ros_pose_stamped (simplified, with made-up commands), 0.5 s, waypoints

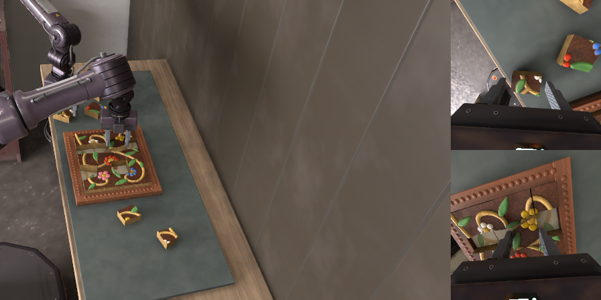R 454 54 63, 0 0 -100, 97 -24 0, 49. L 323 267 48, 0 0 -100, 82 -57 0, 74. Base. Camera 96 -1156 1245, 40 63 -67, 91 -38 18
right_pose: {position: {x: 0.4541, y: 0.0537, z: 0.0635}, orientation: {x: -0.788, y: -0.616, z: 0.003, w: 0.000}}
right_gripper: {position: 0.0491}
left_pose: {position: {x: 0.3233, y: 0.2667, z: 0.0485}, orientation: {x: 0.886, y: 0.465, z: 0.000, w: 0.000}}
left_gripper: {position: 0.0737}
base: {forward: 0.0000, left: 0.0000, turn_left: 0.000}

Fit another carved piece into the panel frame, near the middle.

right_pose: {position: {x: 0.4534, y: 0.0535, z: 0.0503}, orientation: {x: -0.791, y: -0.612, z: 0.003, w: -0.003}}
right_gripper: {position: 0.0591}
left_pose: {position: {x: 0.3237, y: 0.2667, z: 0.0393}, orientation: {x: 0.886, y: 0.464, z: 0.000, w: 0.001}}
left_gripper: {position: 0.0467}
base: {forward: 0.0000, left: 0.0001, turn_left: 0.000}
